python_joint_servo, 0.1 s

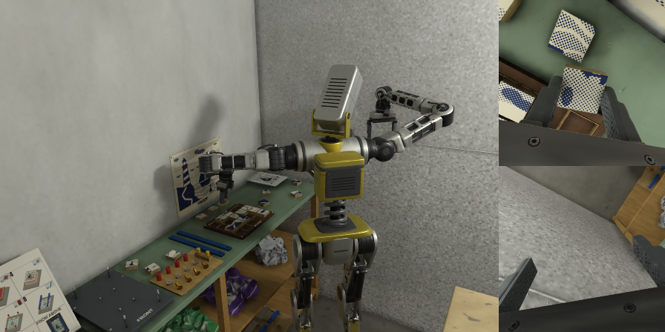R joints -4 112 29 117 -59 101 -144, 313 -344 369, 0 0 -100, 0 100 0, 110. L joints 73 72 -93 93 -106 71 93, 429 446 62, 6 15 -99, 93 -38 1, 45. Torso joints 462. Base. Camera -1419 471 920, 93 -9 -35, -11 -99 -6
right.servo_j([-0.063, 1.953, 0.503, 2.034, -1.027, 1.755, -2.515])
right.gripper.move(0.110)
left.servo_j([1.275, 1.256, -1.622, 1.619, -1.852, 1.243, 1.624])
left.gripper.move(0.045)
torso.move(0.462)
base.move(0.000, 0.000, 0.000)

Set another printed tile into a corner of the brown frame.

left.servo_j([1.239, 1.423, -1.628, 1.765, -1.850, 1.140, 1.183])
left.gripper.move(0.035)
